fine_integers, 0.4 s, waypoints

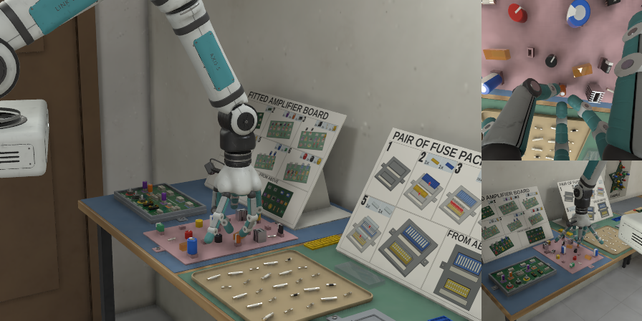R 564 123 43, 0 0 -100, 90 -44 0, 19, tips 0 -17 146, 112 -36 130, 10 14 147, -10 14 147, -111 -36 131. Base. Camera 214 -1444 650, 21 94 -27, 98 -22 0
56398,12270,4310,26665,16547,-5,1876,0,-1715,14618,11229,-3631,12978,1049,1430,14686,-1020,1393,14682,-11108,-3610,13085,0,0,0

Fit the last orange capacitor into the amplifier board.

56526,12307,2849,26659,16550,14,1924,0,-1730,14623,11261,-3651,12959,1075,1453,14702,-1031,1423,14696,-11268,-3615,12912,-10,9,2
